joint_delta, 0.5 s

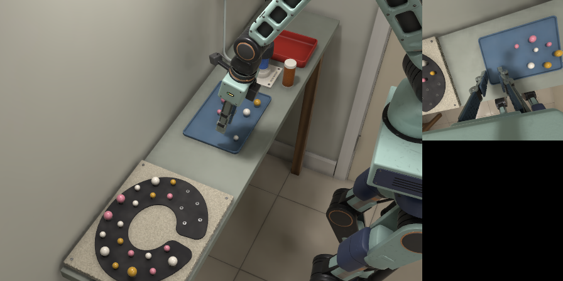R joints -25 29 -19 124 20 17 -3, 479 51 86, 22 -2 -98, -11 -99 0, 29. Torso joints 392. Base. Camera 164 1004 1108, 24 -63 -74, -94 -35 0

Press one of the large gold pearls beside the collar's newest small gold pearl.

R747470571550533476275500 B500500500
